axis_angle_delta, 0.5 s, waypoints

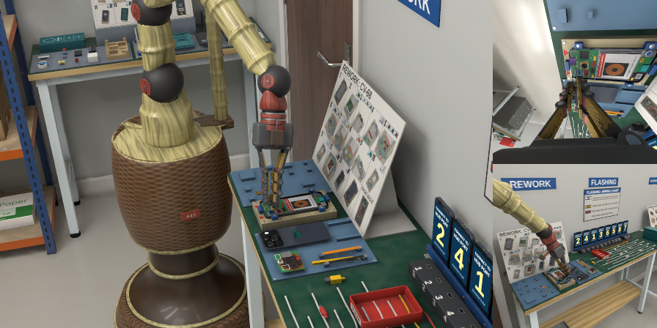R 602 116 877, 34 -22 -91, 15 97 -18, 8. Base. Camera 2009 -394 1782, -84 27 -48, 34 94 -7

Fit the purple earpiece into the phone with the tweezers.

position: -0.7 0.2 -0.7; rotation: -0.73 0.68 -0.03 0.7; gripper: 0.8
base: 0.0 0.0 0.0
